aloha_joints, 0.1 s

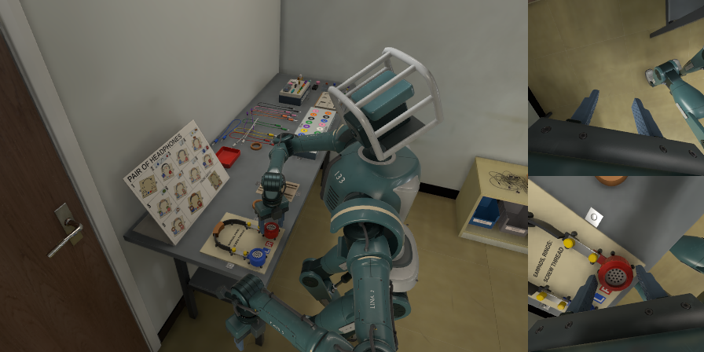R joints 67 19 -81 117 -110 100 145, 325 -15 45, 0 1 -100, -78 -63 -1, 66. L joints 73 96 -83 127 84 -80 -4, 304 400 66, 1 1 -100, -59 -81 -1, 57. Torso joints 344. Base. Camera 177 812 950, 16 -76 -62, -98 -20 0
[1.268, 1.668, -1.451, 2.222, 1.474, -1.404, -0.062, 0.52, 1.162, 0.338, -1.407, 2.043, -1.913, 1.754, 2.529, 0.60, 0.344, 0.000, 0.000, 0.000]

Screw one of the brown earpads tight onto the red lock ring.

[1.268, 1.669, -1.451, 2.222, 1.474, -1.404, -0.062, 0.52, 1.167, 0.341, -1.401, 2.047, -1.905, 1.758, 2.528, 0.60, 0.344, 0.000, 0.000, 0.000]
